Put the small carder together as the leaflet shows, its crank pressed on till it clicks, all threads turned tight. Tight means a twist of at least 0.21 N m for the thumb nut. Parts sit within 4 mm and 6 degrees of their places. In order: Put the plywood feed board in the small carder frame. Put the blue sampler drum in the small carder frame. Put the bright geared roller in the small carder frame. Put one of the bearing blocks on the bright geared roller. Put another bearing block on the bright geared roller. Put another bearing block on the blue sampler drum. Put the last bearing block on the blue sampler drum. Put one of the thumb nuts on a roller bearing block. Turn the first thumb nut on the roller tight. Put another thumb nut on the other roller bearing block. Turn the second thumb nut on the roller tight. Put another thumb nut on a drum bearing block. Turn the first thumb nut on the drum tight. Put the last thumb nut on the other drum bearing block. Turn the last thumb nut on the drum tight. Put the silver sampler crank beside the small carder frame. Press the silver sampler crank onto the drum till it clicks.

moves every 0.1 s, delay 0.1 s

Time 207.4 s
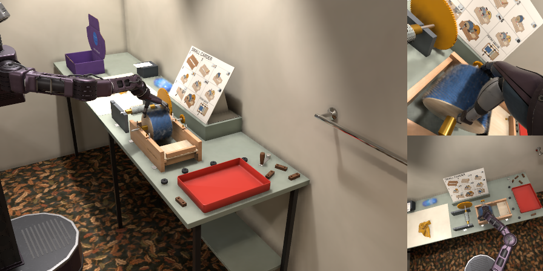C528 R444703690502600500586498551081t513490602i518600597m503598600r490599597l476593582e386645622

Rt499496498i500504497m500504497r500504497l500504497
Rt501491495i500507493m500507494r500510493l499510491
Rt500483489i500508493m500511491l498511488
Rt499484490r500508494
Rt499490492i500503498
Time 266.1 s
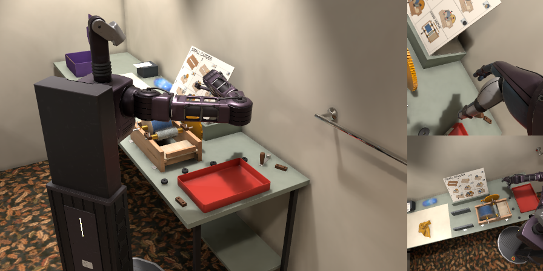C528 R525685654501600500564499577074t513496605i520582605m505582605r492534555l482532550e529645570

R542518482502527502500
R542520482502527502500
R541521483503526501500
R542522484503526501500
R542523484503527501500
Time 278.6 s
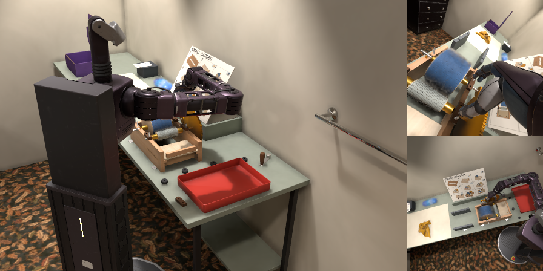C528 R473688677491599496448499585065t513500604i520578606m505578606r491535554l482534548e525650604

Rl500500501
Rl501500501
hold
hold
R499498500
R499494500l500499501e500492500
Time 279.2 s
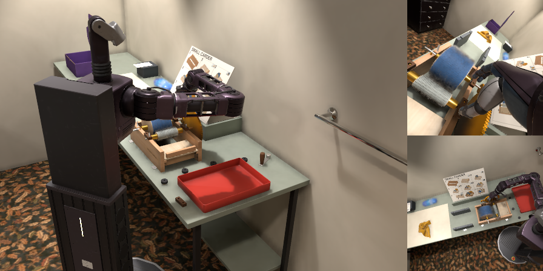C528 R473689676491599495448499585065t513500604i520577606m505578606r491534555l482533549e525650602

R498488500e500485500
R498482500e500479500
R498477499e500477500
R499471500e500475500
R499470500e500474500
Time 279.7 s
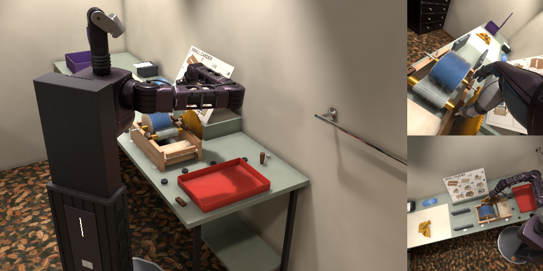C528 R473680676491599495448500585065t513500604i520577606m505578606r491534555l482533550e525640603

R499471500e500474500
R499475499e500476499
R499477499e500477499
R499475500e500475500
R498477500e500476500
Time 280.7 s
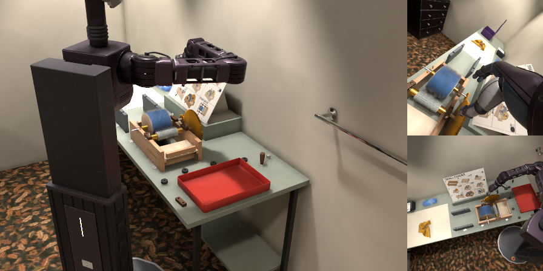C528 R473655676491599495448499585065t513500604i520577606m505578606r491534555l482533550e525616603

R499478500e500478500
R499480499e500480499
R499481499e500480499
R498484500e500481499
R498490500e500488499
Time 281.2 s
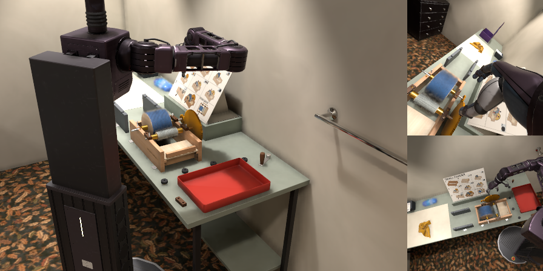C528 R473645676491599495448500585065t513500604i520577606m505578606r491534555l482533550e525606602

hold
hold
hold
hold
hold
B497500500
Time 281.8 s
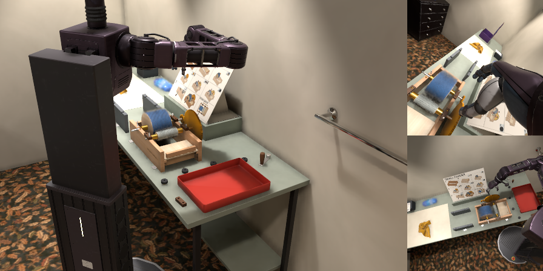C528 R473644676491599495448499585065t513500604i520577606m505578606r491534555l482533550e525605602

B488502500
B473505501
B458508501
B448509501
B444510501
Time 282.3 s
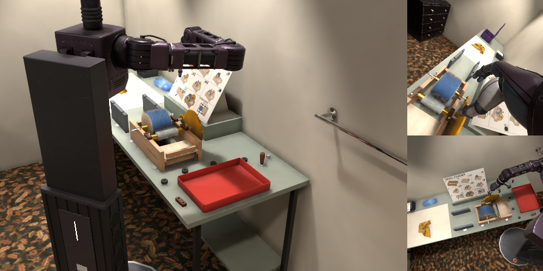C528 R467644666491599495447500585065t513500604i520577606m505578606r491534555l482533550e517604589

B446510501
B454508501
R501502504 B467505501
B483503500
hold
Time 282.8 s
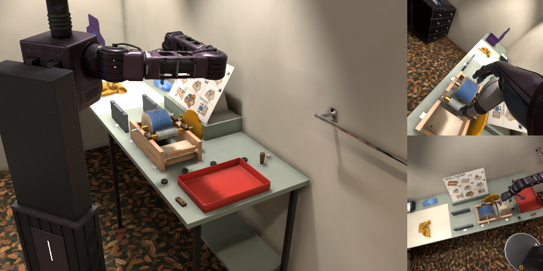C528 R453643644491600496447499585065t513500604i520577606m505578606r491534555l482533550e506605572

hold
hold
hold
hold
hold
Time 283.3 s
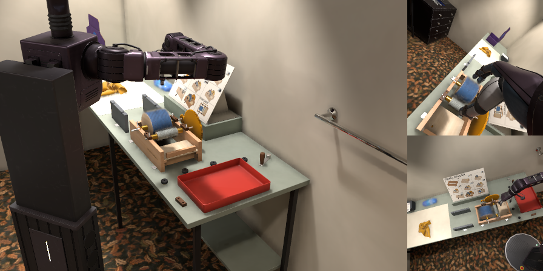C528 R454644645491599495447500585065t513500604i520577606m505578606r491534555l482533550e506604572

hold
hold
R504498493t500496500i500505500m500504500
R509497483
R518501468501500499500
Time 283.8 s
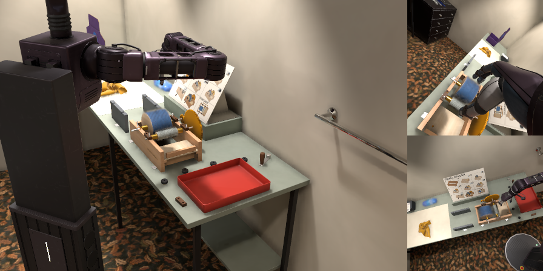C528 R455644643491599495447500585069t513498604i520580606m505580606r491534555l482533550e507604568

R524508456501499498500
R527517448501499497500
R527523446501498497500
R524530448502498497500
R521535450502498496500
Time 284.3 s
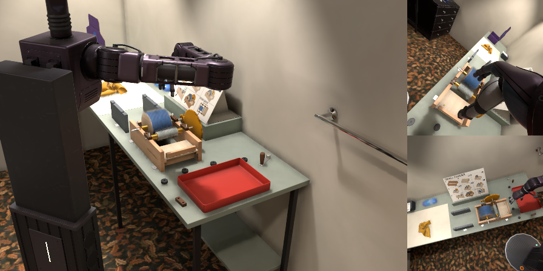C528 R468651621495600498446499584073t513496604i520582606m505582606r491534555l482533550e510603540

R518540452502499496500
R517543453501499496500
R515547455501498496500
R512549458502498496500
R509552462502499497500
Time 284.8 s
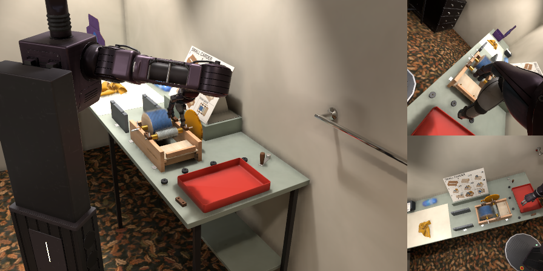C528 R477672597501600501443500582073t513496604i520582606m505582606r491534555l482533550e506599521

R507554464502499497500
R505557466502498496500
R503557468502498496500
R501558471502498496500
R499559473502499496500
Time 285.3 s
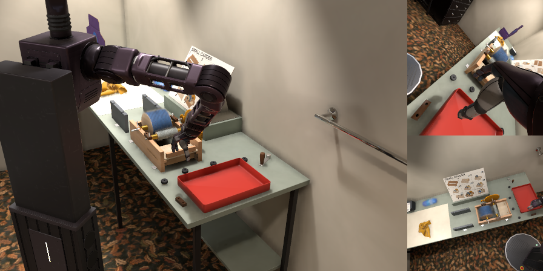C528 R481700580507600506441499581073t513496604i520582606m505582606r491534555l482533550e506605523

R497559476502499496500
R496555480501499496500
R496543486501499497500
R496529492
R497514497
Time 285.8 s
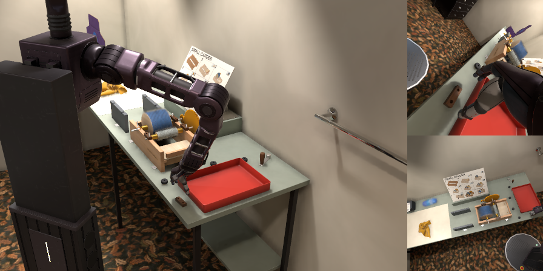C528 R480726570512599509440500580073t513496604i520582606m505582606r491534555l482533550e505621530

R498505500
R500500501500500499500
hold
hold
hold
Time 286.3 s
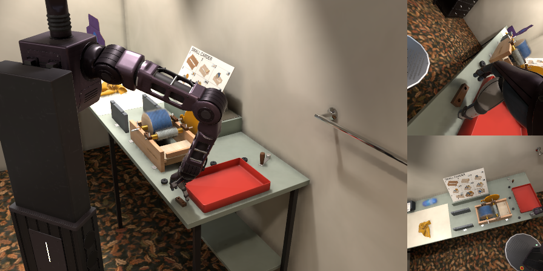C528 R480728569513599509440500580073t513496604i520582606m505582606r491534555l482533550e504622531

hold
hold
R499500501
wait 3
R498504501t500506500i500496500m500496500
R498509501500501500500
R498513501t500506500i500496500m500496500
R499514501500501500500t499506500i500496500m500495500
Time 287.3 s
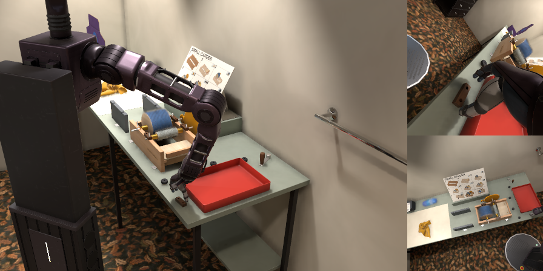C528 R480731570513599509440500580064t513502604i520578606m505578606r491534555l482533550e504625532

R499514501t499506500m500495500
R499512501t500506500i500496500m500495500
R499509501t500505500i500496500m500495500
R499505500t500505500m500495500
Rt500505500i500496500m500495500
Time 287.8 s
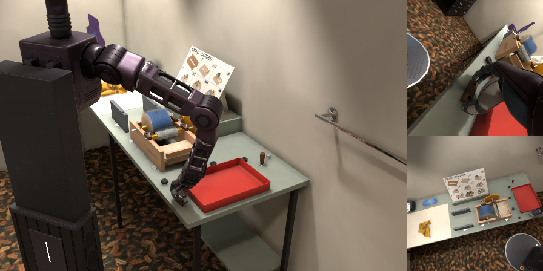C528 R480737570512599509441500580051t513509604i520573606m505572606r491534555l482533550e502629534

R499501500t500499500i500496500m500500499
Rt500499500i500496500
Rt500505500i500499500m500497500
Rt501516498i499496499m500493499r500500498l501501498
Rt502524496i499492499m500489498
Rt502524496i499490500m500488498r500500497
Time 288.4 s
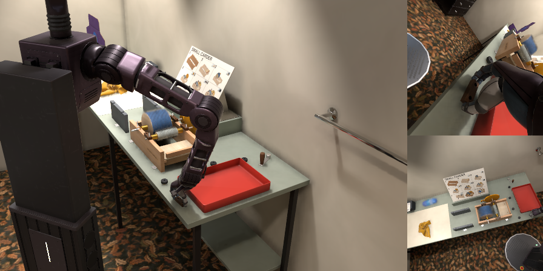C528 R480737570512599509441500580048t513510604i520571605m505570605r491534554l482533549e502630534

R499496501t502524495i499488499m500487497l500500498
R499491501r500500498e503493500
R500479500t501524495r500500498l500500498e507482494
R501464498r500500498l501500498e509469485
R505449496
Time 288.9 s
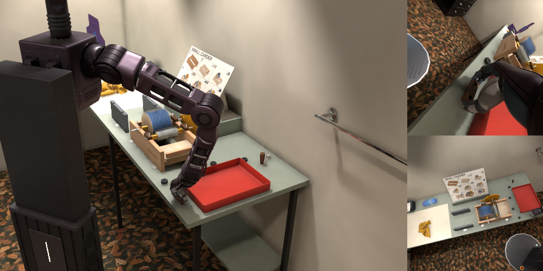C528 R480731570513599509441500580047t513511604i520570605m505570605r492534551l482533546e504623531

R509437494r500500498l500501498
R509434497
R506436504
R501444513500501501500r500501498l500501498
R494455525
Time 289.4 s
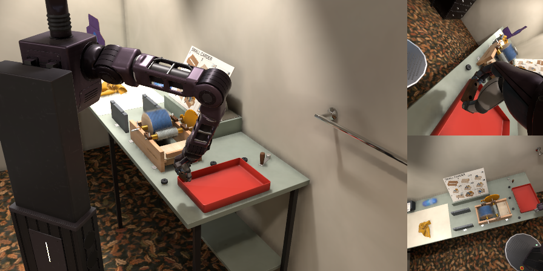C528 R484701569513599509441500581047t512511604i520570605m505570605r492534549l482534544e505598517

R488467534500501500500
R482475544500502500500
R475482553r500501499
R469488561501503500500
R467494565
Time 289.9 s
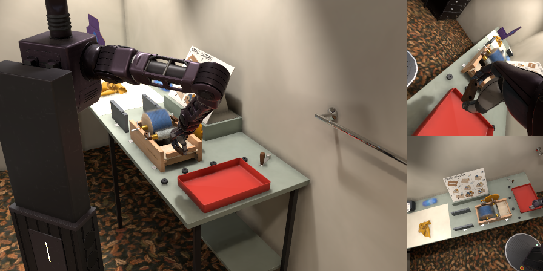C528 R477687588513599509443500582047t512511604i520570605m505570605r492535547l482535543e507602523

R466498565500502500500
R465501564500502500500e504530567
R464504563
R463506563501502500500
R463507562
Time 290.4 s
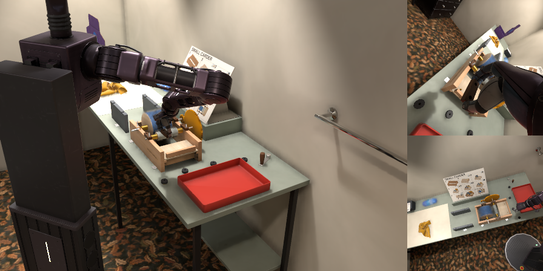C528 R460688620513599508445500584047t512511604i520570605m505570605r492535547l482535543e507617556

R463509561500502500500
R463510561e472519563
R462512561501501500500e467517560
R463513560501501500500e462514556
R463514559
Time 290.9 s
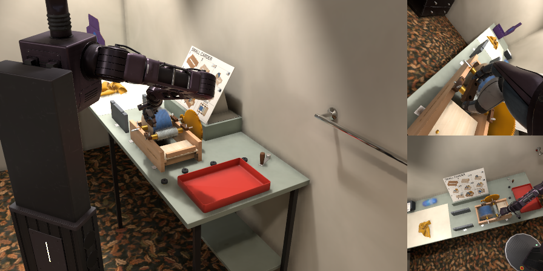C528 R442693650513599508447500585047t512511604i520570605m505570605r492535547l482535543e492627587

R465514556501501500500
R467515551501501500500
R474515540
R484514524
R494512510
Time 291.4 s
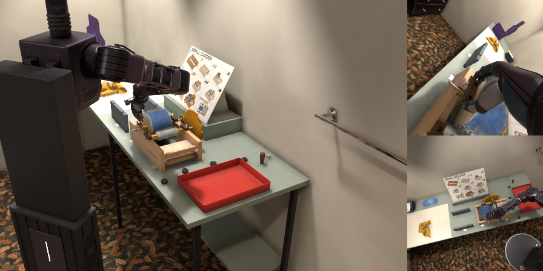C528 R426700675513599507449500586047t512511604i520570605m505570605r492535547l482535543e471631605

R499508501
hold
hold
hold
hold
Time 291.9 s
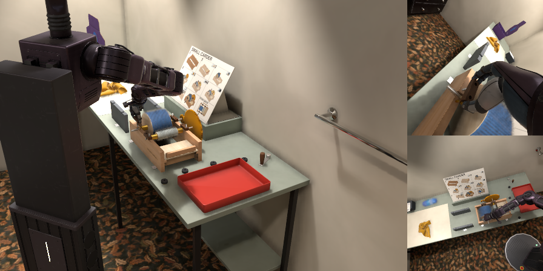C528 R425702676513599508449500586047t512511604i520570605m505570605r492535547l482535543e470633605

hold
R500500499
R500500498
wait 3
R499500500500500499500
R500501500501499499500
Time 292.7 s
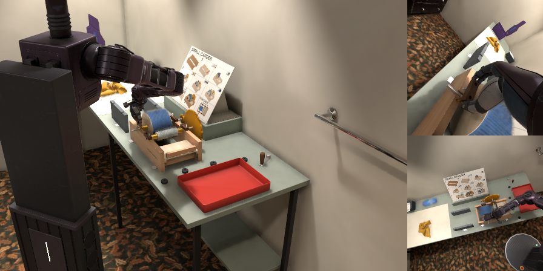C528 R426703676513599508449500586047t512511604i520570605m505570605r492535547l482535543e470633604

R500502500502499499500
R501502500502499499500
hold
hold
hold
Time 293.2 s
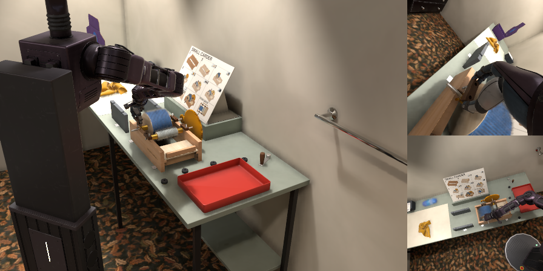C528 R426703676514598510448499585047t512511604i520570605m505570605r492535547l482535543e471633604

R499501500
R499503501499500500500
R499504502
hold
R499502500
hold
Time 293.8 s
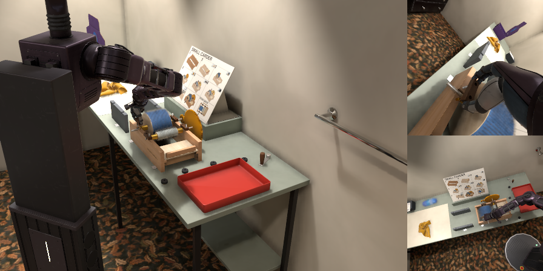C528 R426705677514599509448499585047t512511604i520570605m505570605r492535547l482535543e469634605

hold
R499500500
hold
hold
R499505499i500489499m499487497r500501500
R499511499500500501500
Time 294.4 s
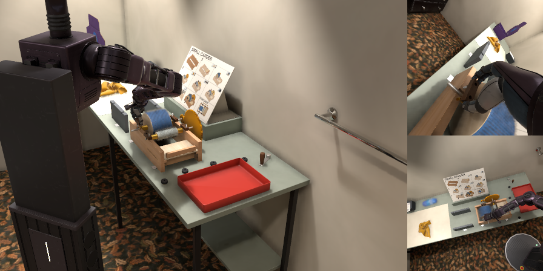C528 R427706677514599509448499585047t512511604i520570605m505570605r492536547l482535543e469634605

R499514499
R498513500
R499511500
R499509500
R499505499
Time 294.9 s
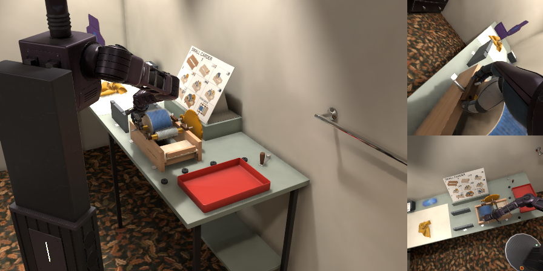C528 R426712677513599509448499585047t512511604i521570605m505570605r492536547l482535543e466637604

hold
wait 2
R500500500t501512499i500495500m500493499
R500499500t500501500i500500501m500499500
R500496500t500498500i500502500m500502500
R499491498t500496500i500504500m500504500
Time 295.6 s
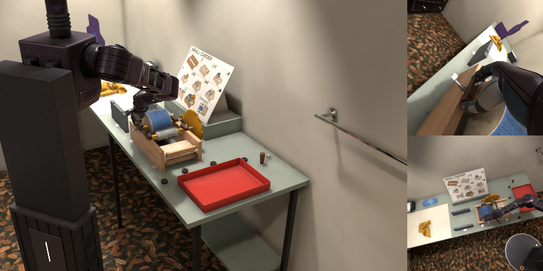C528 R426711677513599509448499585050t512509605i521572606m505571605r492536547l482535543e466637604

R499480492500498500500t500489500i500509500m500509500r500500501l500500501e516488498
R499472482500495500500i500508500r500497503l501497503e526483494
R501473465500491500500t500494500i499503500m500503500r500499504l500499504
R503481450500488500500t500499500r500497504l500499505
R507491440500487499500t500501500r500500505l500500504
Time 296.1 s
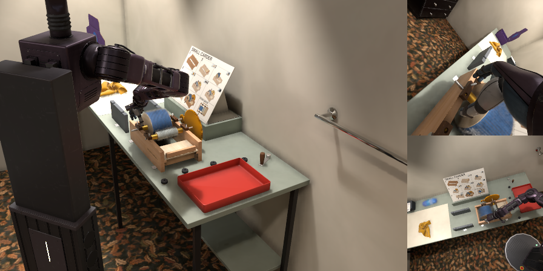C528 R427701665512599511439498579066t512500605i520579606m505578605r492534551l482534546e480631598

R510498437499487499500l501499503
R513504438499486500500
R516509439499486500500r500500502l500500501
R520514441499487500500
R523517443499487500500
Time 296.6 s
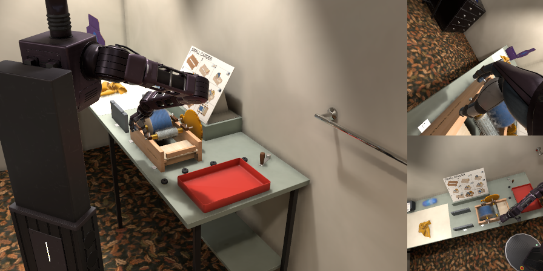C528 R435703636510598514423499564065t512500605i520578606m505578605r492534555l482533550e496630579

R526521446499487500500e520487468
R529524449499486499500
R533527453500487499500
R535529457500487499500
R535532463499488500500
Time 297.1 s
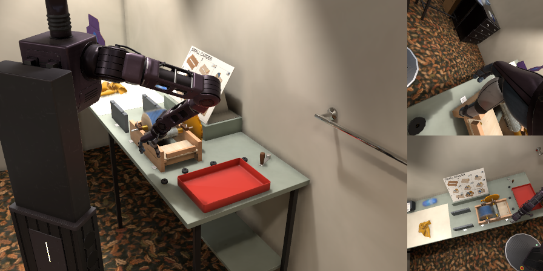C528 R450715611508598516411500545065t512500605i520578606m505578605r492534555l482533550e503624565

R533532470499489500500
R525528481499492500500
R515521489500495499500
R506512495
hold
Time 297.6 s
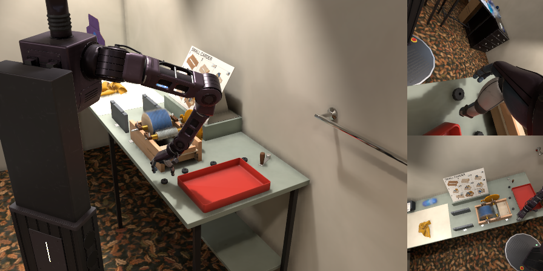C528 R462727602506598517406500533065t512500605i520578606m505578605r492534555l482533550e502625568

hold
hold
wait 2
R499504500t500504500i500497500m500495500
R498509500
R497514500t500504500m500495500
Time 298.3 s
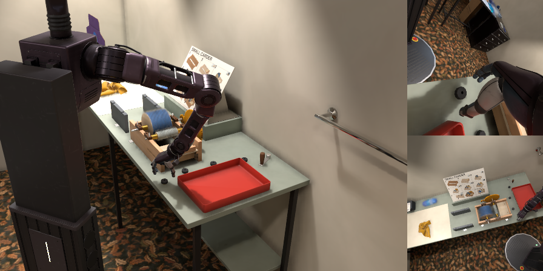C528 R462728602506598517406500534062t512502605i520577606m505576605r492534555l482533550e502626568

R497516501t500504500i500497500m500495500
R498515501t500504500i500497500m500495500
R499512500t500504500i500497500m500495500
R500508500500500500500t500504500i500497500m501495500
R500505500t500504500i500497500m501495500
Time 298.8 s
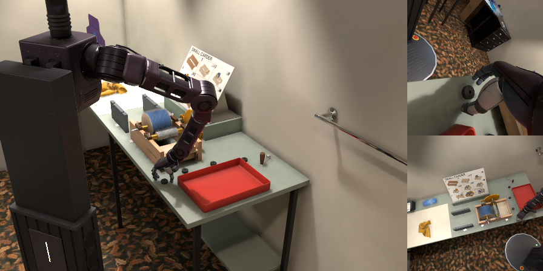C528 R461736602506598517406500534050t512508605i520573606m505568605r492534555l482533550e499632569

R499502500t500504500i500497500m500495500
Rt500504500i500496500m500495500
Rt500504500i500496500m500495500
Rt500504500i500496500m500495500
Rt500504500i500495500m500495500
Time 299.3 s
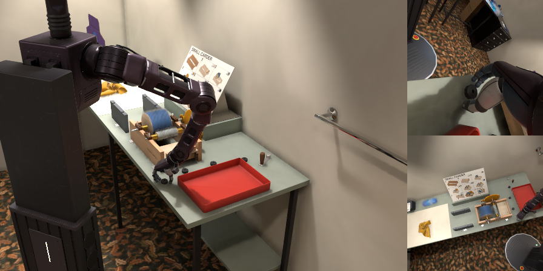C528 R461736602506598517406500533038t512513605i520567606m505561605r492534555l482533550e498632569

Rt500504500i500495500m500495500
Rt500504500i500494500m500495500
Rt500505500i500494500m500495500
Rt500505500i500494500m500495500
Rt500500499i500493500m500499500
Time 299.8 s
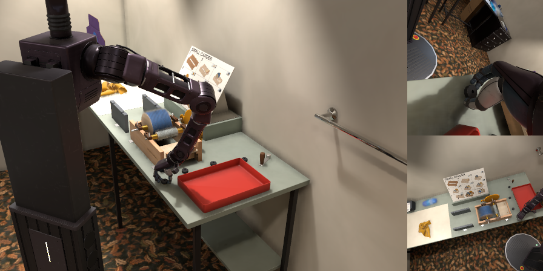C528 R461736602506598517406500533026t513518605i520559606m505554606r492534555l482533550e498632569

Ri500493500
Ri500493499m500500499
Rt500502500i500498499m500498499
R499498500t501510499i500497499m500496499r500500499
R499493500t502516497i499495498m500493498r500500497l501500498
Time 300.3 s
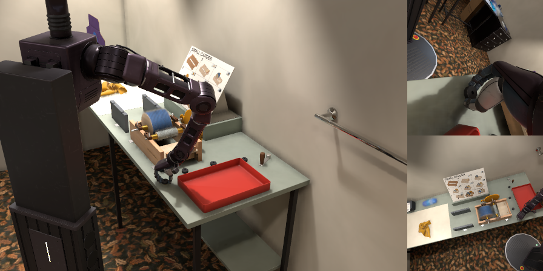C528 R461736602506598517406500533024t512517604i520553605m505553605r492534555l482533550e498632569

R499482502t502517496i499493498m499493497
R497468504t501511498i499494498m499494498
R494457511r500500498l500500498
R490450521r500500498
R486450532t501513497i499494498m500494497r500500498l500500498
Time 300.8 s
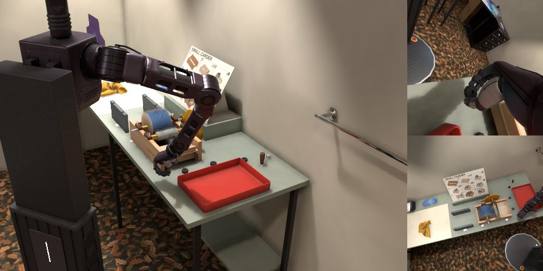C528 R460723605506598517406500533021t513519604i520553605m505552605r492534552l482533547e503620570

R482454541t501515496i499493498r500500498l500500498
R479462547t501516496m500493497r500500498
R478469551t500511498i499495499m500496499r500500498l500501498
R477474554m500495498r499501498
R476480556e467480549
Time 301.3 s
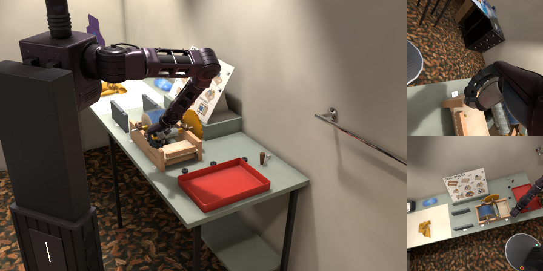C528 R451703627506598516406500533021t513519604i520553606m505552605r492534549l482534544e496604591

R477487554l500501499e466488542
R478495549e468498534
R484503536t501512497r500501499l500501499
R491509519t501513497i499494498m500494498
R497509505t501515496i499493497m500493497r500501499
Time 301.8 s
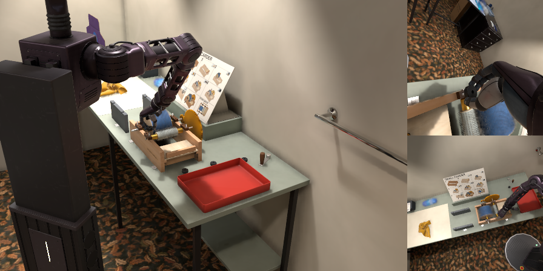C528 R441700650506599516406500533021t512519604i520553606m505552605r491535548l482535543e482602607

Rt501511498i499495498m500495498r500501499
hold
hold
hold
hold
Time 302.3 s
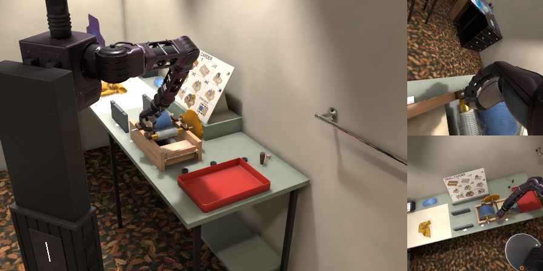C528 R441702650506598516406500533021t512519604i520553605m505552605r492536547l482535543e482604606

R499500499
R499501500
R499503501
R498504502
R498504502
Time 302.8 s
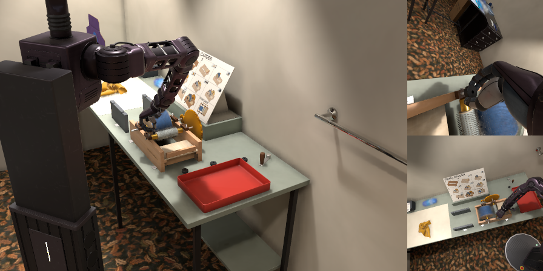C528 R441703651506598516406500533021t512519604i520553605m505552605r492536547l482535543e482605607

R498503502
R498503501
R498503500
hold
R499501500
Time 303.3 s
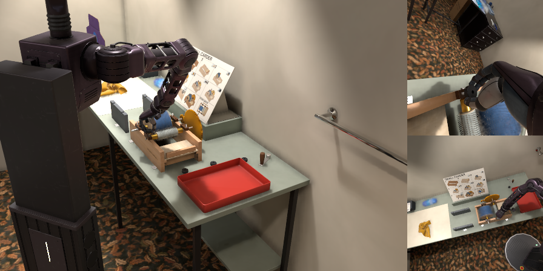C528 R441705651506598516406500533021t512519604i520553605m505552605r492536547l482535543e481606607

hold
hold
hold
R499501499
R499503499
R499504499
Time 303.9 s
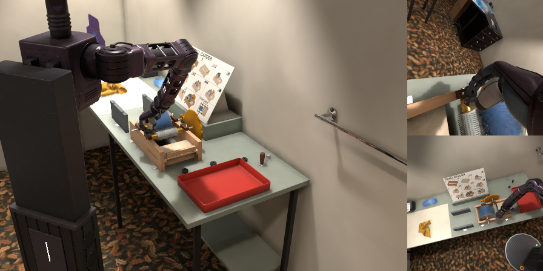C528 R441705651506598516406500533021t513519604i520553605m505552605r492536547l482535543e481607607

R498504499
hold
hold
R499499500
hold
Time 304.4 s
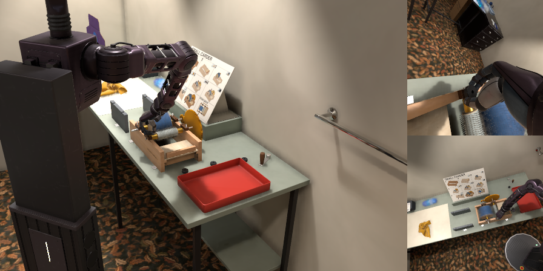C528 R441707651506598516406500533023t513518605i520554606m505553606r492536547l482535543e480608607

hold
Rt500505499i500498500m500497499
Rt499500500i500499500m500499500
Rt500498500i500502500m500502500
Rt500496500i500504500m500504500
Rt500490500i500512500m500514500r500500501l500500501
Rt500479500i500523500m500525500r500498505l500500503
Rt500485500r500499504l500499503
Rm500513499r500498504l501498505
Rr500499504l500499503
